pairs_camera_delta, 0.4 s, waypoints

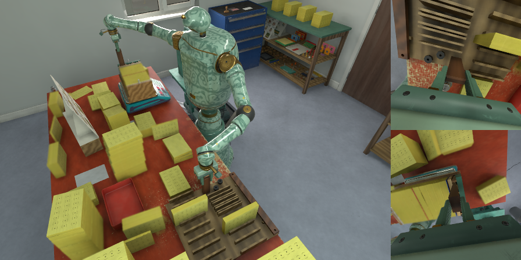R -599 -625 1844, 6 75 65, -40 -58 71, 22. L 57 258 1218, 5 73 68, -89 34 -30, 39. Base. Camera 1156, -4 -73 -68

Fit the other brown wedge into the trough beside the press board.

R: position x=+5 y=+48 z=+40 rotation rx=+0.6 ry=-0.1 rz=+0.1 grip=-22 | L: position x=-4 y=-59 z=-52 rotation rx=+0.0 ry=-0.1 rz=+0.1 grip=-10 | base forward=+0 left=+0 turn_left=+0.0
